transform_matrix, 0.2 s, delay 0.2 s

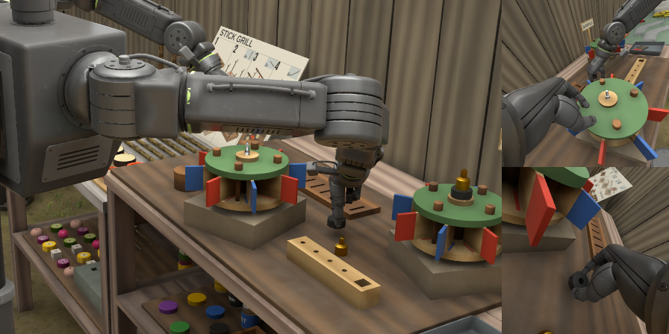R 565 -186 50, 0 0 -100, 65 76 0, 19, tips 13 15 105, 12 55 106, 6 36 59, -8 34 53, -18 33 48. L 475 19 192, -28 -31 -91, -74 67 0, 9, tips 13 -24 104, 13 -54 105, 5 -37 63, -8 -33 56, -18 -33 50. Base. Camera -557 -1137 705, 64 68 -36, 74 -68 3
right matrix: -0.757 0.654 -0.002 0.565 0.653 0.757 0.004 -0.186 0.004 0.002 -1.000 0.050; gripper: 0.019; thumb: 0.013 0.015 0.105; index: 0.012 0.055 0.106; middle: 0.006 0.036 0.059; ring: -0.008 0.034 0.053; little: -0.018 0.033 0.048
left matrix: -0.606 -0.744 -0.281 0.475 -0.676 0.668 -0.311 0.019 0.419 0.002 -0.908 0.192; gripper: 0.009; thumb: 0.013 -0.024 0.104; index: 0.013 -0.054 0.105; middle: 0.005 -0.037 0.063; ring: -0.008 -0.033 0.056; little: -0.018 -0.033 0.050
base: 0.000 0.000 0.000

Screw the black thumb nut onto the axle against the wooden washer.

right matrix: -0.757 0.654 -0.003 0.565 0.654 0.757 0.000 -0.186 0.002 -0.002 -1.000 0.032; gripper: 0.004; thumb: 0.014 0.032 0.102; index: 0.015 0.040 0.101; middle: 0.006 0.036 0.055; ring: -0.008 0.034 0.051; little: -0.017 0.033 0.045
left thumb: 0.013 -0.025 0.105; index: 0.013 -0.055 0.105
base: 0.000 0.000 0.001
